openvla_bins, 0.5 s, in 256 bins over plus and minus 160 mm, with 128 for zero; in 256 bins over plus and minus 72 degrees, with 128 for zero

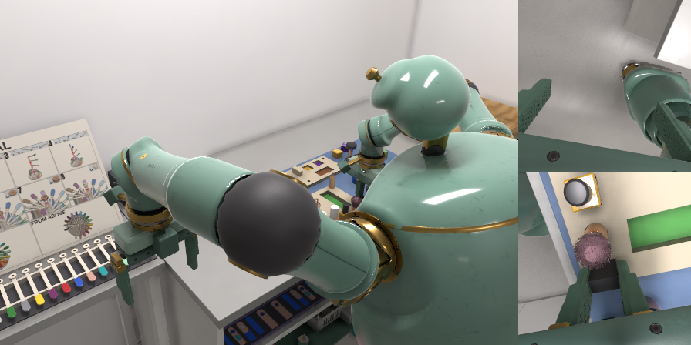R 287 80 1217, 0 86 52, -62 -41 67, 27. L -161 174 735, 0 86 51, 75 -34 56, 110. Base. Camera 745, 0 -86 -52

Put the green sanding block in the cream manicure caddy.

128 123 124 128 128 128 85 128 128 128 128 128 128 255 128 128 128
